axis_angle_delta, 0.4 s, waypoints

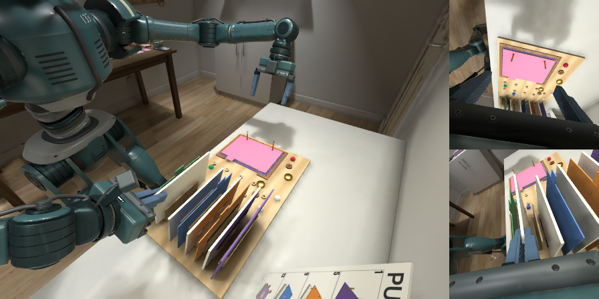R 417 -163 159, 10 82 -56, 94 -27 -23, 4. L 545 317 192, -11 -36 -92, 96 -28 -1, 110. Base. Camera 664 -380 522, -30 72 -63, 93 37 -2

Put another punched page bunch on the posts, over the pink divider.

right position: 5.1 12.6 6.9; rotation: 0.94 0.21 -0.25 0.3; gripper: 0.0
left position: 0.0 0.0 0.0
base: 0.0 0.0 0.0
